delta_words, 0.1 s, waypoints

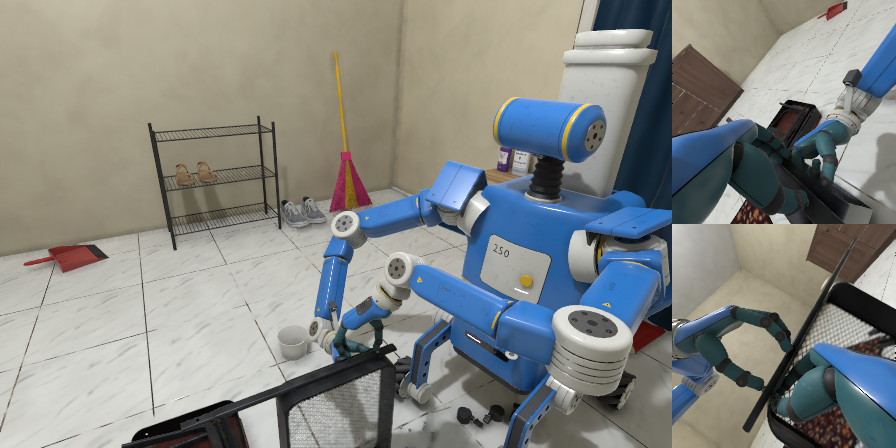R 86 636 684, 87 -26 -41, -43 1 -90, 0, tips 14 37 124, 16 55 126, 6 44 65. L 56 599 680, 9 100 1, 99 -9 10, 50, tips 15 -14 124, 22 -79 125, 4 -79 125. Base. Camera 983, 0 40 92, 100 0 0

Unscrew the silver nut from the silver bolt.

R down 1 ccw 1 open 1t502504499i501496498m500500500 L right 1 down 15 near 1 tipleft 1 close 15t504494500i499500501m499500500 B500500500
